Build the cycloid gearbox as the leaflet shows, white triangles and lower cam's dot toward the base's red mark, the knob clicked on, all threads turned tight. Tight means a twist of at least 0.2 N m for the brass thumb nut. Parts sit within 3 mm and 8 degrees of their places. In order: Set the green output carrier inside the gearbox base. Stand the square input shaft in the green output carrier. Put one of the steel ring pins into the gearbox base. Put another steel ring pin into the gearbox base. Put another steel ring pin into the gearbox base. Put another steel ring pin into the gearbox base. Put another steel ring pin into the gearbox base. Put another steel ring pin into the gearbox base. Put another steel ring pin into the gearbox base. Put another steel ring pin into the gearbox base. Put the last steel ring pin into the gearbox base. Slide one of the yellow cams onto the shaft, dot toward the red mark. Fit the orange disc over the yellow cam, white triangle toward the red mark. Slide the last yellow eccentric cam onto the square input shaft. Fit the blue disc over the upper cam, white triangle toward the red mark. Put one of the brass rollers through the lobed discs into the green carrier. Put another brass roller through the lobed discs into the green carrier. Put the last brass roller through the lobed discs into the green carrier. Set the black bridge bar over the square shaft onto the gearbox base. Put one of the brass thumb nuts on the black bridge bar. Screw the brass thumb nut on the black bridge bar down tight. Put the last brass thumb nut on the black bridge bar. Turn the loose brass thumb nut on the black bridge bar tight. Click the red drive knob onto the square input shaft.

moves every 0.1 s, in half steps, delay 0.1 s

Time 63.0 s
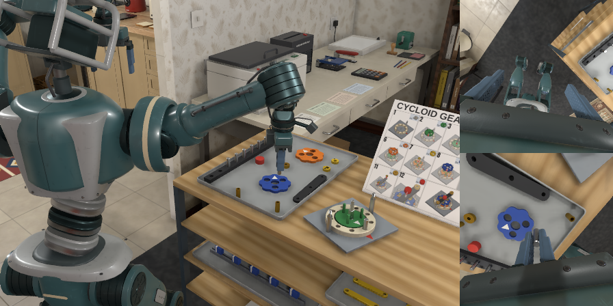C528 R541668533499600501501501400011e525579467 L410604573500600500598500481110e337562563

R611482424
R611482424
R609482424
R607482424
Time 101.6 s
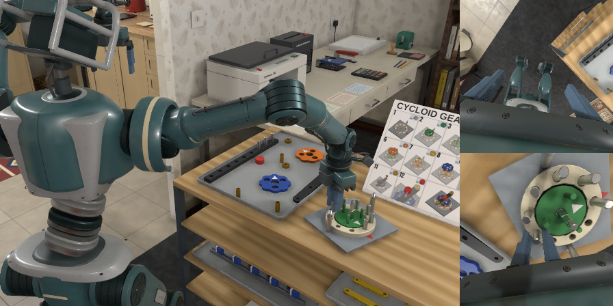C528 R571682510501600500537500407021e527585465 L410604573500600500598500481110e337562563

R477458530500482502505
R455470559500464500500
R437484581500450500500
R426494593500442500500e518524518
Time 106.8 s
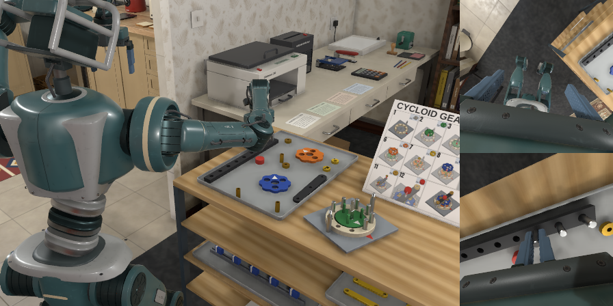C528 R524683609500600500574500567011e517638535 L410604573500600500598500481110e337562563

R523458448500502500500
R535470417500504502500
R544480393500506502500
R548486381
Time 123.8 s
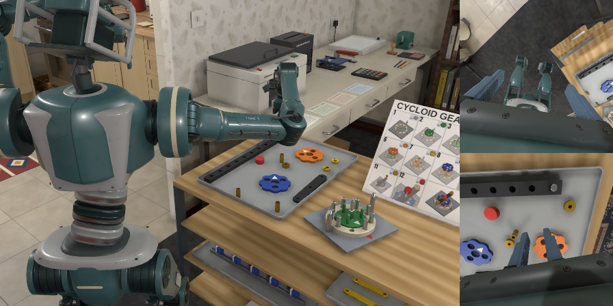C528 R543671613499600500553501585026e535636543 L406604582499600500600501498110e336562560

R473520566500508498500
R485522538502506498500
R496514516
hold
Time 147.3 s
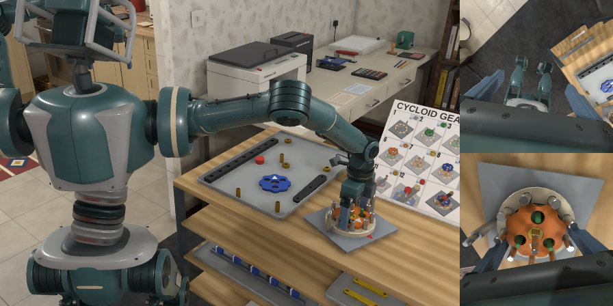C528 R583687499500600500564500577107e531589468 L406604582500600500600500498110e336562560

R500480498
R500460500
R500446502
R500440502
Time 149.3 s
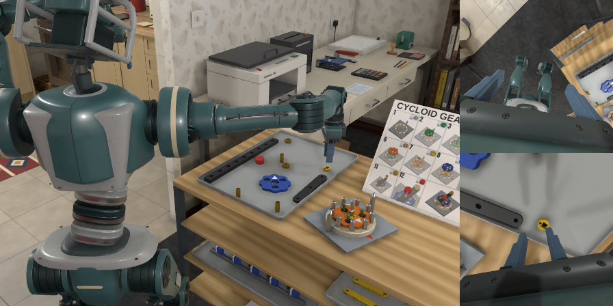C528 R579680573499600499502501600034e547611506 L406604582500600500600500498110e335562560

R498516512
hold
R500500500
hold
R502504500
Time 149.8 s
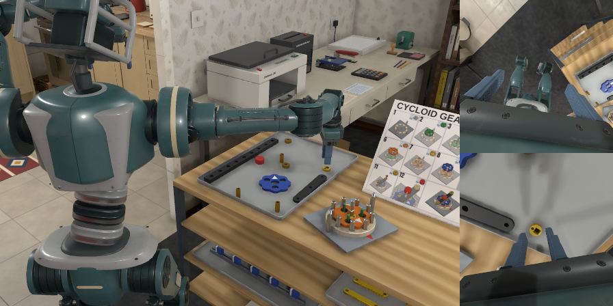C528 R579683576500600500500500600034e547616509 L406604582500600500600500498110e336562560

R504516498
R504528496
R504530496
R504528498
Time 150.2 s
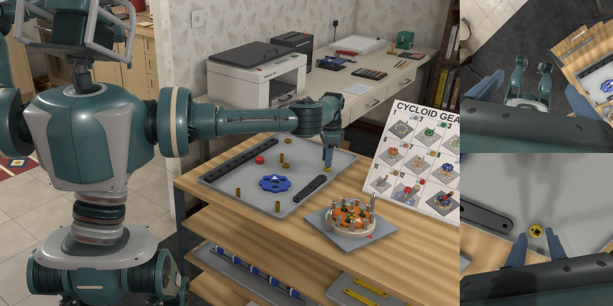C528 R579687575500600500500500600034e547617509 L406604582500600500600500498110e336562560

R502520498
R500514500500500500466
hold
hold
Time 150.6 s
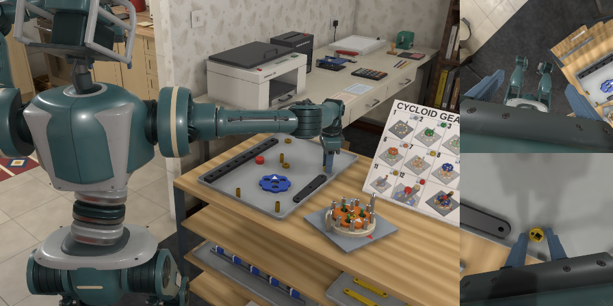C528 R580691575500600500500500600034e547618510 L406604582500600500600500498110e336562560

hold
R500496500
R500480500
R500462494500504500500
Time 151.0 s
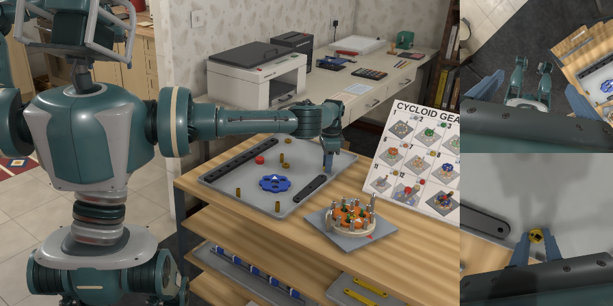C528 R580691575500600500500500600025e547617510 L406604582500600500600500498110e336562560

R501454468500522500500
R503452438500542500500
R504456408500562500500e487416432
R504462386500578502500
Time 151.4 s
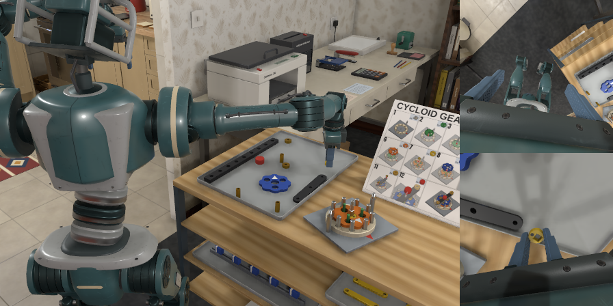C528 R580681565501600500523500597025e546603499 L406604582500600500600500498110e336562560

R504466374500586502500
R502468374500586500500
R502468376500584500500
R504468374500584500500
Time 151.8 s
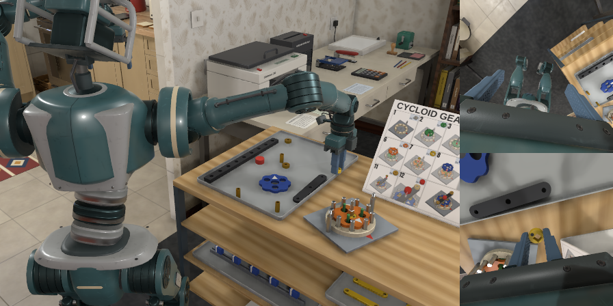C528 R580674538501600500577499563025e536585483 L406604582500600500600500498110e336562560

R504470376500584500500
R504470380498582500500
R504474396498570500500
R503482418500554500500
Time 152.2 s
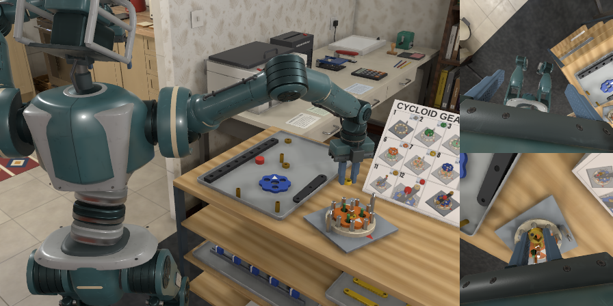C528 R581667511500600500600500505025e526575473 L406604582500600500600500498110e336562560

R501498450500534500500
R500514478498516500500
R500520494
R502520498
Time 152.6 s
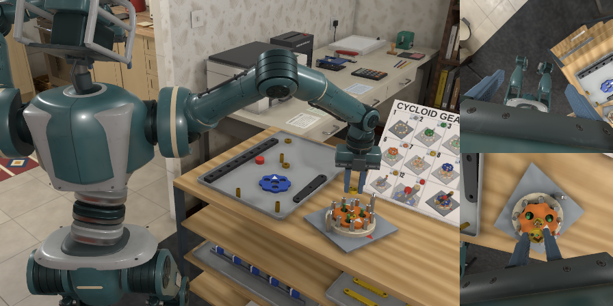C528 R581667502500600500599500483025e524574471 L406604582500600500600500498110e336562560

R500512498500500500500
hold
hold
hold
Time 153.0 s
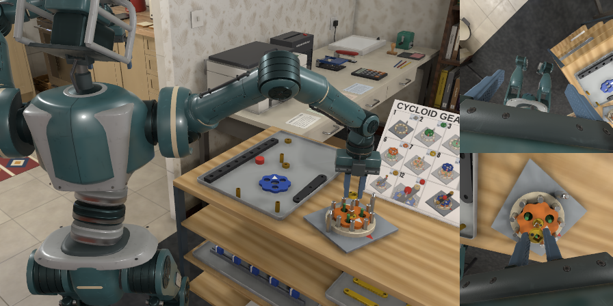C528 R581670501500600500598500483025e525575472 L406604582500600500600500498110e336562560

R502512502
R502526502e512516498
R500536500
R500536500
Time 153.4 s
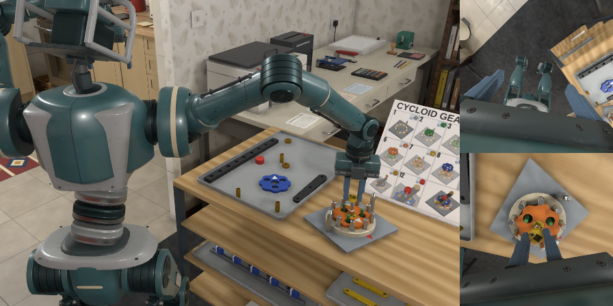C528 R582675501500600500598500483025e527577472 L406604582500600500600500498110e335562560

R500536500
R500534500
R500532500500498500500
R500528500
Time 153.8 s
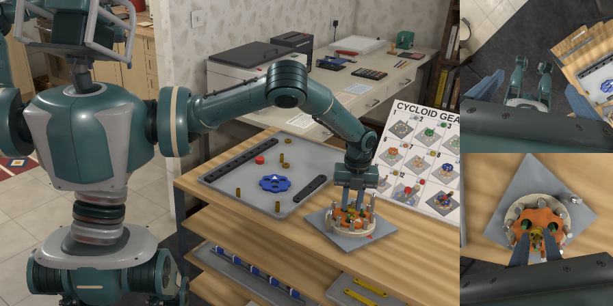C528 R581681502500600500599500483025e529580473 L406604582500600500600500498110e335562560

R500518500
hold
hold
R500500500500500500510
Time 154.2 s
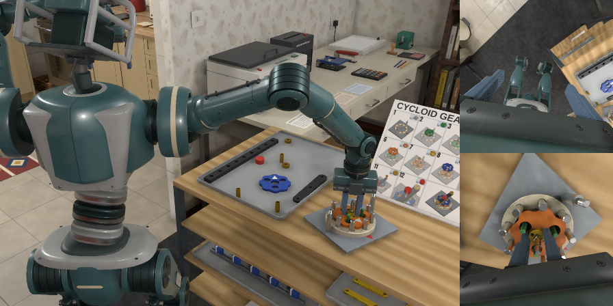C528 R582684502500600500599500484025e531582473 L406604582500600500600500498110e335562560

R500500500500500500504
hold
hold
R500492500
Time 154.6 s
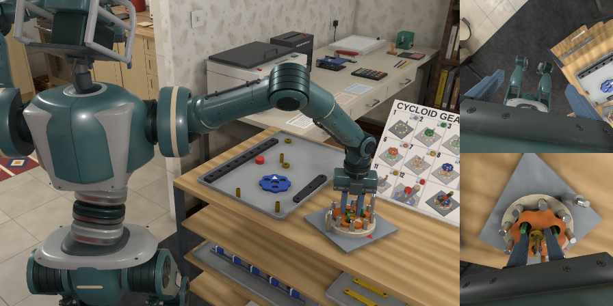C528 R582684502500600500599500484029e531582473 L406604582500600500600500498110e335562560

R500478500
R500462500
R500450500
R500444500
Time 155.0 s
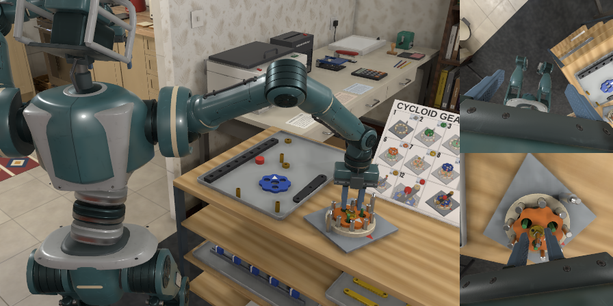C528 R582677502500600500599500484029e528578472 L406604582500600500600500498110e335562560

R500444500
R500452500
R500462500
R500476500
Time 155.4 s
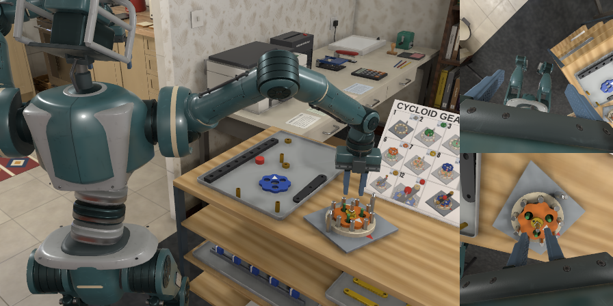C528 R581667502500600500599500484029e525574471 L406604582500600500600500498110e336562560

R500490500
hold
hold
B499501499
B496503489
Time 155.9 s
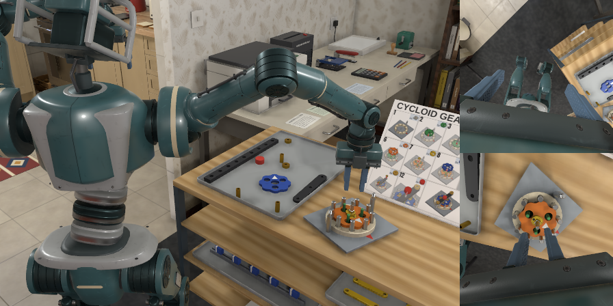C528 R581664502500600500599500484029e524573471 L406604582500600500600500498110e335562560

R500500500 B490507471
B484512455
B481514450
B483513455
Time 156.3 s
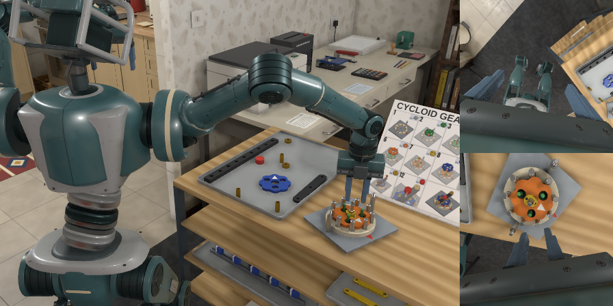C528 R577665480500600500597500474029e515573452 L411604577499600500599501488110e339562562

B488509469
B495503487
hold
hold
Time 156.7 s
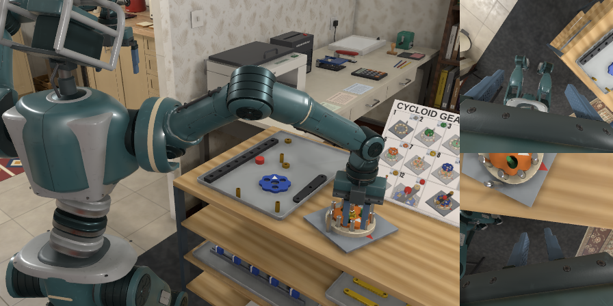C528 R572664462500600500594500466029e510573442 L413604572500600500598500480110e341562563

hold
hold
hold
hold
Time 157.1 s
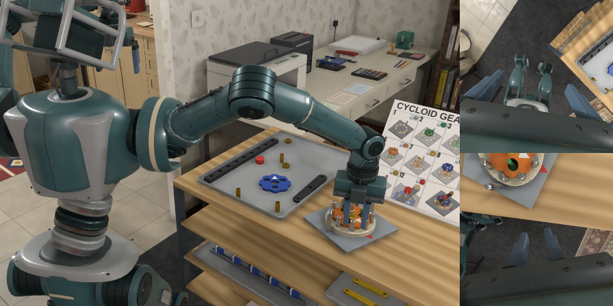C528 R573664463500600500594500467029e510573443 L414604573500600500598500481110e341562563

R492498518500498500500
R483496538500496500540
R471502563500494500540
R460512587500492500540
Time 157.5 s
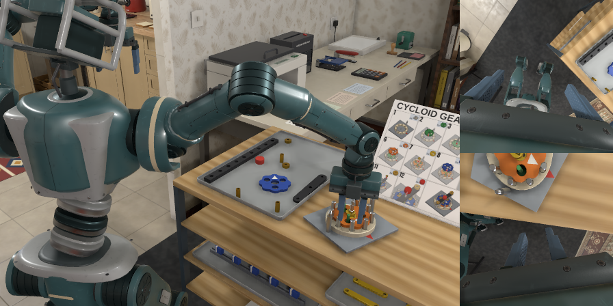C528 R569664471500600500595500469043e510571445 L414604573500600500598500481110e341562563

R454518601500492500540
R452520607500492500540
R452520609500490502540
R450520609502490502540
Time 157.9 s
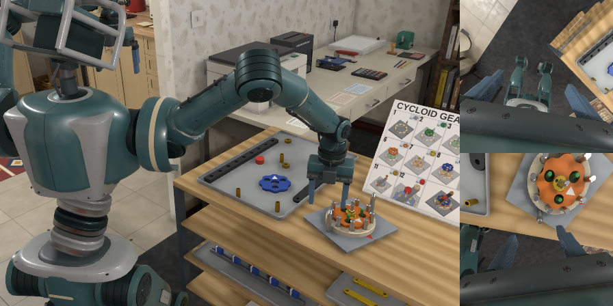C528 R559668495500600499597500476079e515568455 L414604573500600500598501481110e341562563

R450520609502490500500
R450520609502490500500
R452520609500490500500
R452520609500490500500
